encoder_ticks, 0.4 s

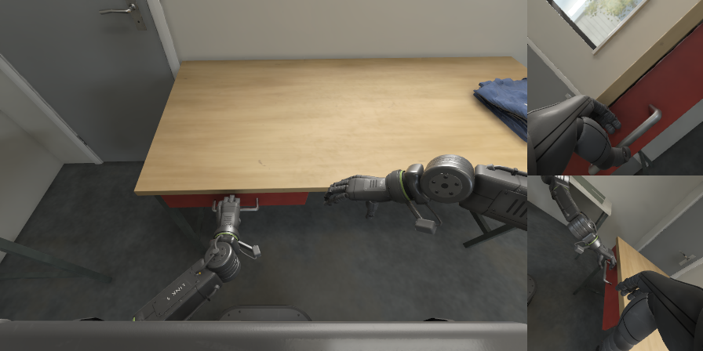R joints 61 82 -82 131 94 -38 -31, 364 -200 887, 3 9 -100, 34 94 9, 81, tips 12 -11 103, 18 89 104, 3 90 105, -11 90 102, -24 88 86. L joints -8 21 -44 109 -57 -50 75, 436 85 737, 56 1 -83, -83 -2 -56, 28, tips 13 -19 104, 18 -60 105, 4 -60 105, -10 -60 103, -23 -62 92. Torso joints 699. Base. Head 0 54. Camera 125 -1 1359, 58 0 -81, 0 -100 0
2745,2978,1113,3537,3116,1611,1694,81,12,-11,103,18,89,104,3,90,105,-11,90,102,-24,88,86,1961,2286,1553,3286,1402,1481,2903,28,13,-19,104,18,-60,105,4,-60,105,-10,-60,103,-23,-62,92,699,0,0,2048,2049,2667

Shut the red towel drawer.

2745,2977,1113,3535,3117,1610,1694,81,12,-11,103,18,89,105,3,89,105,-11,90,102,-23,87,86,1927,2320,1543,3379,1414,1443,2869,28,13,-19,104,18,-60,105,4,-60,105,-10,-60,103,-23,-61,92,699,0,0,2048,2049,2667
